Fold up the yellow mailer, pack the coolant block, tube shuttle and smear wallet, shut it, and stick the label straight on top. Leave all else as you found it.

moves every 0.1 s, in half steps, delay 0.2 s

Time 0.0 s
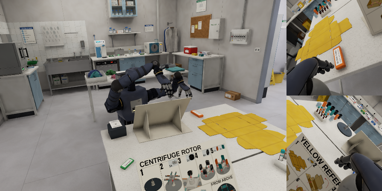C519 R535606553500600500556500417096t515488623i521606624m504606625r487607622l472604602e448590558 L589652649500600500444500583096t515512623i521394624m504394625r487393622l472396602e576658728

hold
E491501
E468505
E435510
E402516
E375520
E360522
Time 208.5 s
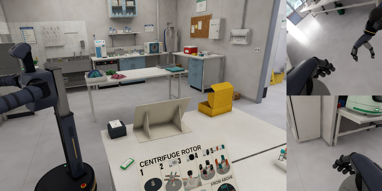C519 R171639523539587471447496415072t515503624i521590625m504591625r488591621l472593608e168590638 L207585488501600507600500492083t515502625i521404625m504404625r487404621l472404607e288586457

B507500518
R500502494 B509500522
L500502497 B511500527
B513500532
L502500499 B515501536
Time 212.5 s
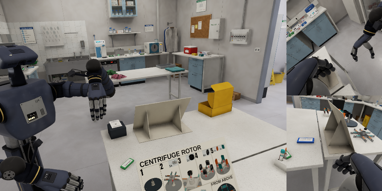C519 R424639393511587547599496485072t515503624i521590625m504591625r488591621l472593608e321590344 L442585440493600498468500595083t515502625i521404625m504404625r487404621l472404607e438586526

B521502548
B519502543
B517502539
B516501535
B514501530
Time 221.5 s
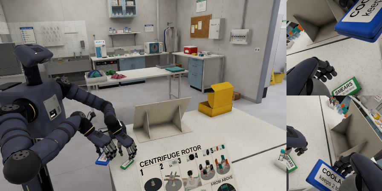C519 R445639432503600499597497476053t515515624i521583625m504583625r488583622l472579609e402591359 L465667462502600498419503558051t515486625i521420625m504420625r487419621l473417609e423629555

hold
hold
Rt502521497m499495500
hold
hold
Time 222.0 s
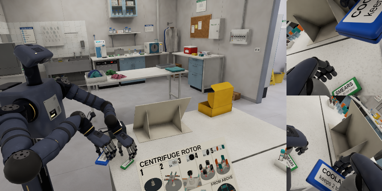C519 R445639432502600499597498476053t515515624i521583625m504583625r488583622l472579609e403591359 L465667462502600498419503558051t515486625i521420625m504420625r487419621l473417609e423629555

R498498500 L498500500
hold
R500498500
L500500500
hold
Rt500521496r500497500 L502510500
L502526500
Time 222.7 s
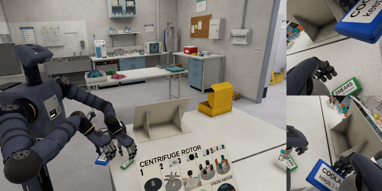C519 R445639432502600499597498476053t516515624i521583625m503583626r488583622l472579609e402591359 L465667462502600498419503558051t515486625i521420625m504420625r487419621l473417609e423629555

L502538498
L502538500
L500534500
L500530500
L500524500
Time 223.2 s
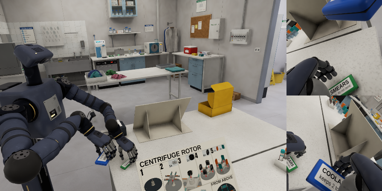C519 R445639432502600499597498476053t516515624i521583625m503583626r488583622l472579609e403591359 L465676462502600499419503558051t515486625i521420625m504420625r487419621l473417609e421632554

L500518500
L500510500
Rt499520496
Lt500499500
hold
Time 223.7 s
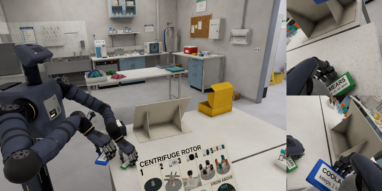C519 R444639432502600499597497476053t516515624i521583625m503583626r488583622l472579609e403591359 L465679462502600498419503558051t515486624i521420625m504420625r487419621l473417609e420634554

Lt500497500i500501500r500503500l500503500
Lt501493500i500503500m500502500
Lt501488499i500506500m500503500
Lt501486498i500506499m500504499
Lt501486498i500506499m500504499
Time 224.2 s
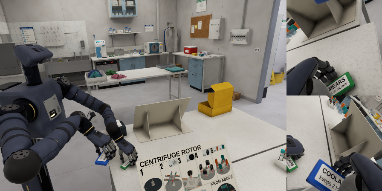C519 R444639433502600499597497476053t515515624i521583625m503583626r488583622l472579609e403591359 L465679462502600499419502558049t515486624i521422625m504421625r487422621l473420609e420634554

Lt500505500i500497500m500500501
Lt500509501
Lt500506502i500499501m500501501r500503500l500503500
hold
Lt500500501i500505500m500505499r500505500l500505500
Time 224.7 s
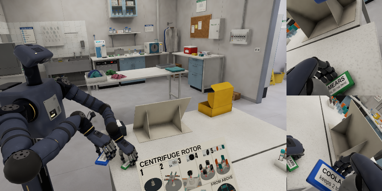C519 R445639432502600499597498476053t515515624i521583625m503583626r488583622l472579609e403591359 L466679461502600498419503558040t515479624i521424625m504424626r487423621l473421609e420634554

Lt500497499i500503499m500502499
Lt500492498i500505499m500503499
Lt501487497i500505499m500504499r500505500l500505500
Lt501488498
Li500505499r500501500
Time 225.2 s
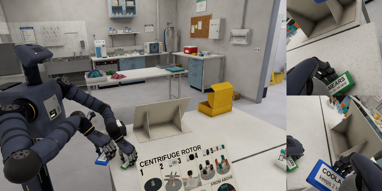C519 R444639432502600499597497476053t515515624i521583625m503583626r488583622l472579609e403591359 L465679462502600498419502558033t515476624i521428625m504428625r487428621l473426609e420634554

Lr500501500
hold
hold
Lt500489498
Lr501502499l500501500
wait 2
L500492500
L500480500
L500466504
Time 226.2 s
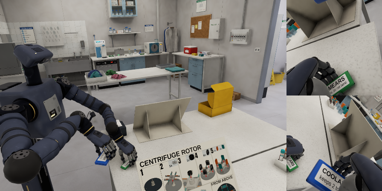C519 R444639432502600499597498476053t515515624i521583625m503583626r488583622l472579609e403591359 L465679462502600499419502558032t515476624i521429625m504429625r488429621l473431609e420634554

L497462516
L489458549
L481458583e487476583
L478458602e480470597
L478456604500498500500e472466598
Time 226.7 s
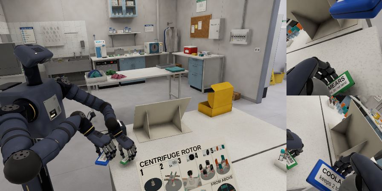C519 R445639432502600499597498476053t515515624i521583625m503583626r488583622l472579609e402591359 L464671466502600498419503558032t516475624i521429625m504429625r488429621l473431609e420631559

L478456600e466462592
L478454598e460456591
L478456600e454452589
L478456600500498502500e447448587
Rt501521497m501494499 L478456600
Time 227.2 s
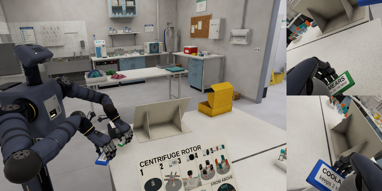C519 R445639432502600499597498476053t515515624i521583625m503583626r488583622l472579609e402591359 L459659493503600498418503557032t516475624i521429625m504429625r488429621l473431609e412622584

L478454600
L478454600
L480456597500498500500
L480456597
L480458591
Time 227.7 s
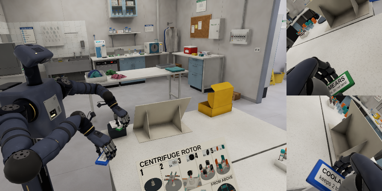C519 R445639432502600499597498476053t515515625i521583625m504583626r488583622l472579609e402591359 L452646522503600498417503556032t516475624i521429625m504429625r488429621l473431609e390602610

L488474559
L495490520
hold
hold
hold
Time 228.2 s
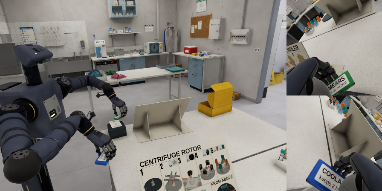C519 R444639433502600499597498476053t515515625i521583625m504583626r488583622l472579609e402591359 L448639537503600498417503556032t516475624i521429625m504429625r488429621l473431609e378591616

hold
L498500500
L498502500t500489498m501503500r499501500
hold
hold
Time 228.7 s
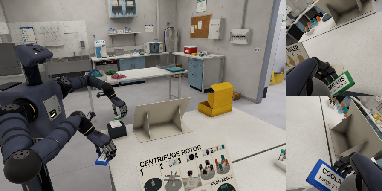C519 R444639433502600499597498476053t515515625i521583625m504583626r488583622l472579609e403591359 L449639537503600498417503556032t516475624i521429625m504429625r488429621l473431609e378591616

hold
B500500501
B499500505
B498500512
B497500518
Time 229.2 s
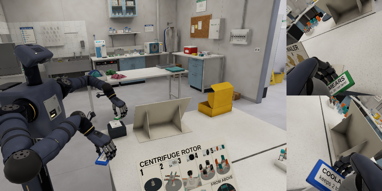C519 R445639433502600499597498476053t515515625i521583625m504583626r488583622l472579609e403591359 L448639537503600498417503556032t516475624i521428625m504428625r487429622l473431609e378591616

B496500524
R498498502 L498498502 B495500530
B495500536
R500498502 B494500541
L498500500500498500500 B492500546
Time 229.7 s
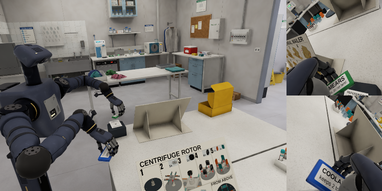C519 R446639442502600500599498484053t515515625i521583625m504583626r488583622l472579609e412591366 L441639547503600498413503548032t516475624i521428625m504428625r487429622l473431609e362591619

L498500502 B491500552
B491500557
B491499561
Lm500504499r501502499 B490499565
B489499569
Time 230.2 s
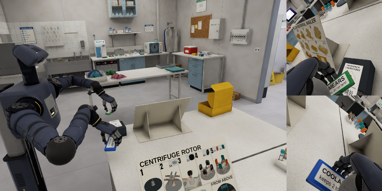C519 R447639460502600500600498501053t515515625i521583625m504583626r488583622l472579609e425591379 L425639563503600499406503533032t516475624i521428625m504428625r487429622l473431609e337591621

B488499572
R497498501 B487499575
B487499578
Rt502521496m500494499 B487499581
B487499584
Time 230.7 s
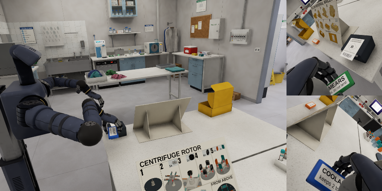C519 R443639489502600500596498527053t515515625i521583625m504583626r488583622l472579609e442591404 L395639582503600500400503507032t516475624i521428625m504429625r488429621l473431609e295591616

B486499585
B486499586
B486499587
B486499588
B486499588
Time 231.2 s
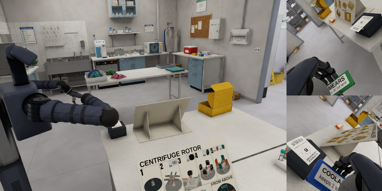C519 R426639523502600501582498557053t516515625i521583625m504583625r488583622l472579609e455591447 L350639595503600501404503473032t516475624i521428625m504429625r488429621l473431609e240591590

L499500498 B486499587
B486499587
B486499585
Lm500504498r500501500 B487499583
Rt500521496 B487499581
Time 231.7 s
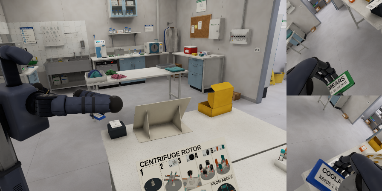C519 R404639546502600502562498579053t516515625i521583625m504583625r488583622l472579609e453591478 L310639593503600501415503447032t516475624i521428625m504429625r488429621l473431609e209591561

B487499579
B488499575
B488499571
B489499568
L502498500 B490499564
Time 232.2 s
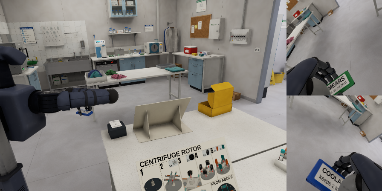C519 R375639562501600502536498593053t516515625i521583625m504583625r488583622l472579609e442591512 L271639579502600502435503424032t516475624i521428625m504429625r488429621l473431609e185591519

B491499559
R502500500 B491499554
B492499550
L502500500 B492499545
Rt499521496r501497499 B493499539
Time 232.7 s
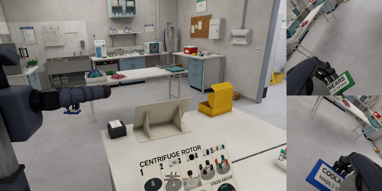C519 R347639569500600502512498599053t516515625i521583625m504583625r488583622l472579609e424591538 L243639559502600503456503410032t516475624i521428625m504429625r488429621l473431609e174591476

B495499533
B496499527
R502500500 B497499522
B497500516
L502498500 B498500510
